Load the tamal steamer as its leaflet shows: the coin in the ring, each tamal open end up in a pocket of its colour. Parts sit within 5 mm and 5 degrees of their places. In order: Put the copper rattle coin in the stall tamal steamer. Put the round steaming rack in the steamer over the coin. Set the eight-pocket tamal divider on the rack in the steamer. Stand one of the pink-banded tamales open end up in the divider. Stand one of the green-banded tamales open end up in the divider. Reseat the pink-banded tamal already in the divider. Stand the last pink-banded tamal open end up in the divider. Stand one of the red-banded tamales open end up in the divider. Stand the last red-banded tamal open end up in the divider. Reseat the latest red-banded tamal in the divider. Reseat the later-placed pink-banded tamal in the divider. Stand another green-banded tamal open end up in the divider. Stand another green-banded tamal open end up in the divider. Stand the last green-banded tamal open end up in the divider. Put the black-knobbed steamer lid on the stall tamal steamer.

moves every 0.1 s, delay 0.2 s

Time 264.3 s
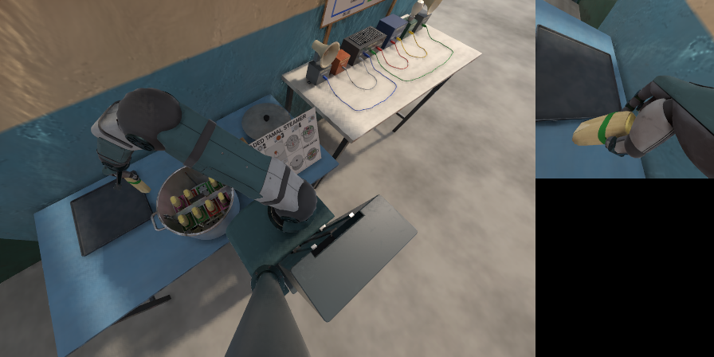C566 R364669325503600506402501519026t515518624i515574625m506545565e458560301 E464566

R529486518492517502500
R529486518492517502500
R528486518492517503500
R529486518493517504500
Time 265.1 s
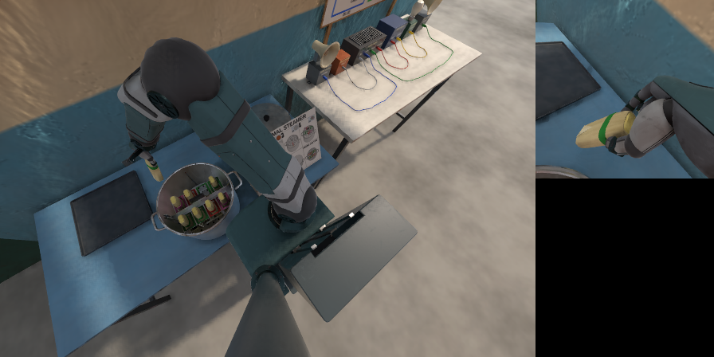C566 R387657338491598484422503563026t515518624i515574625m506545565e476545304 E464566

R531486517494517506500t501506500
R531486518494517506500
R531485518495517507500
R532485517496516507500
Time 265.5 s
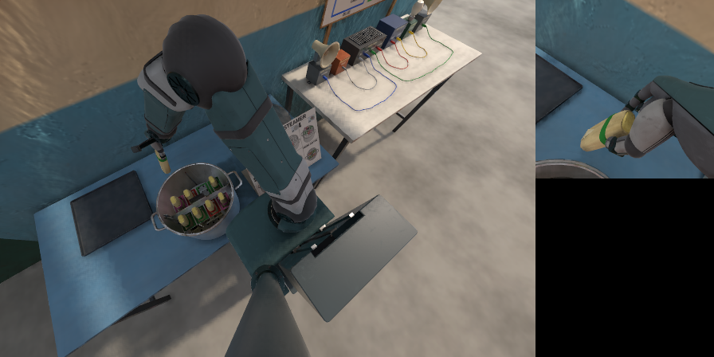C566 R399651345478595479439503580026t515518624i515574625m506545565e486540304 E464566

R533485517496516507500
R533486517496516508500
R533486518496517508500
R533485518497516508500
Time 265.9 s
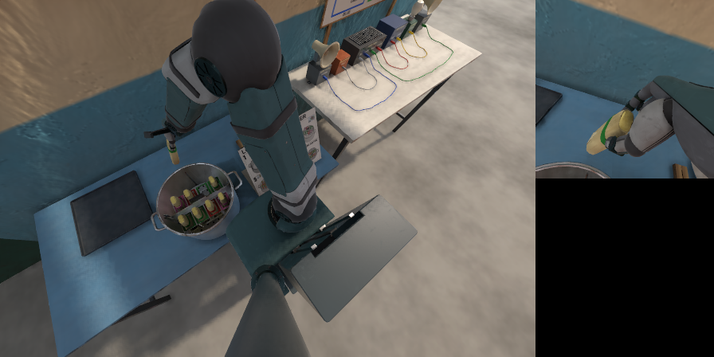C566 R412645352463591480460504591026t515518624i515574625m506545565e496535301 E464566

R532485517498515508500
R527488514498513507500
R521491511499510505500
R512495507500505503500
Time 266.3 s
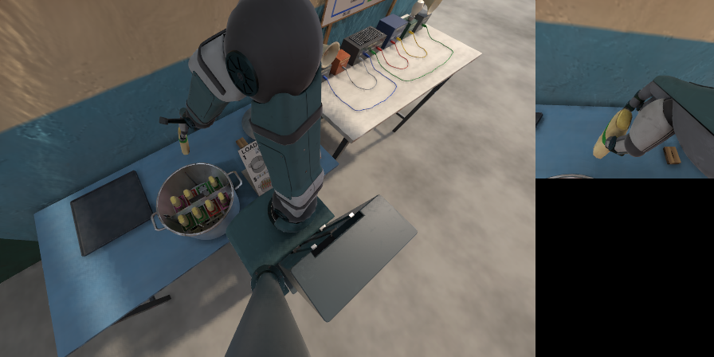C566 R424639359447584486481505598026t515518624i515573625m506545565e506532297 E464566

hold
hold
hold
Rt502506499 B496500505
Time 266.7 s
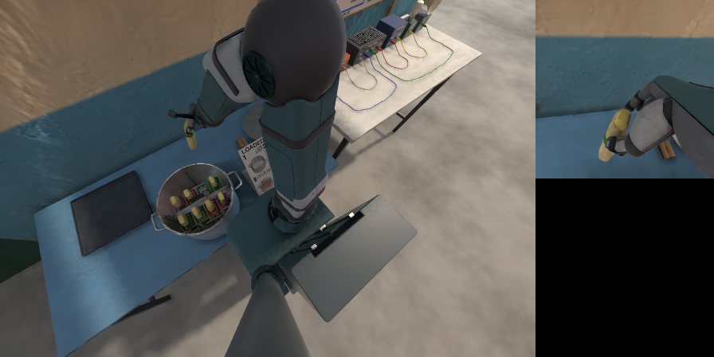C566 R430636362442581490490505599025t515518624i515573625m506545565e509531295 E464566

B486500519
B472499538
R501498496500500500500 B461498555
B457497561
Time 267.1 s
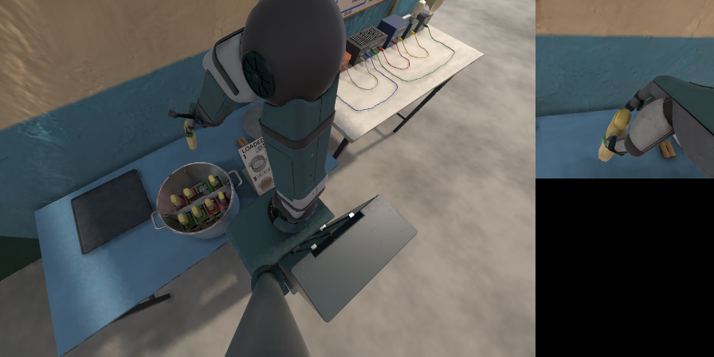C566 R430637361442581490490505599025t515519624i515573625m506545565e510531294 E464566

B461498555
B471499540
B485499521
R499501502
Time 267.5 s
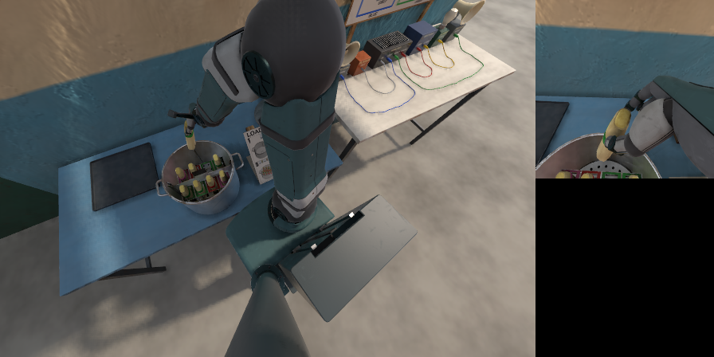C566 R429636362442581490490505599025t516519624i515573625m506545565e510531294 E464566

hold
hold
hold
R501499499
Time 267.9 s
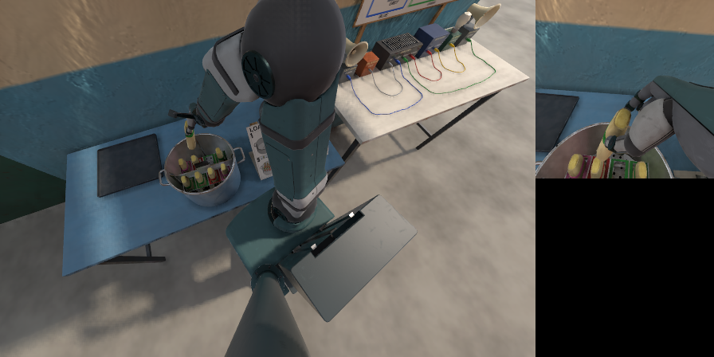C566 R430637362442581490490505599025t516519624i515573625m506545565e510531294 E464566

hold
hold
hold
hold
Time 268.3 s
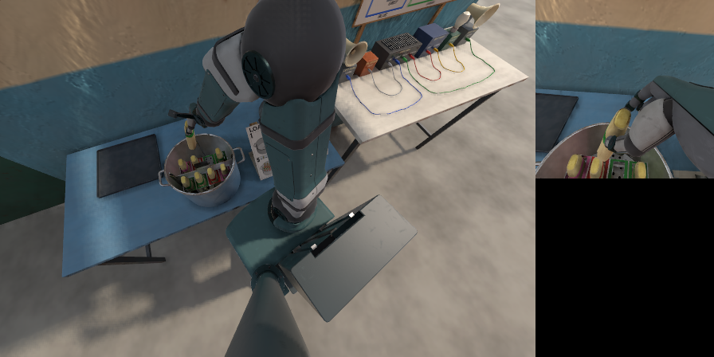C566 R430636362442581490490505599025t516519624i515573625m506545565e509531295 E464566

hold
R501509500500503504500
R502519500499505507500
R502525500
